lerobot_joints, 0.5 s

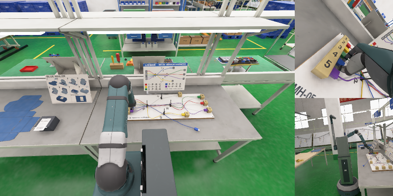R joints 91 58 99 -15 -3, 58 -598 869, -3 -2 -100, 1 -100 2, 6, tips 15 34 123, 15 64 125, 7 45 62. Torso joints 756. Base. Head -92 46. Camera -65 91 1709, -2 -70 -72, -100 3 0
{"j1.pos": 91.4, "j2.pos": 58.1, "j3.pos": 99.0, "j4.pos": -15.1, "j5.pos": -2.6, "grip.pos": 6, "thumb_x.pos": 14.8, "thumb_y.pos": 34.4, "thumb_z.pos": 123.4, "index_x.pos": 15.1, "index_y.pos": 64.4, "index_z.pos": 124.8, "middle_x.pos": 6.8, "middle_y.pos": 45.4, "middle_z.pos": 62.3, "t1.pos": 756.1, "forward.pos": 0.0, "left.pos": 0.0, "turn_left.pos": 0.0, "pan.pos": -91.7, "tilt.pos": 45.7}

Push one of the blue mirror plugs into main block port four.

{"j1.pos": 89.5, "j2.pos": 57.8, "j3.pos": 100.7, "j4.pos": -16.4, "j5.pos": -2.4, "grip.pos": 0, "thumb_x.pos": 19.7, "thumb_y.pos": 66.7, "thumb_z.pos": 107.7, "index_x.pos": 21.2, "index_y.pos": 29.8, "index_z.pos": 108.5, "middle_x.pos": 6.8, "middle_y.pos": 45.5, "middle_z.pos": 62.2, "t1.pos": 756.0, "forward.pos": 0.0, "left.pos": 0.0, "turn_left.pos": 0.0, "pan.pos": -91.5, "tilt.pos": 45.7}
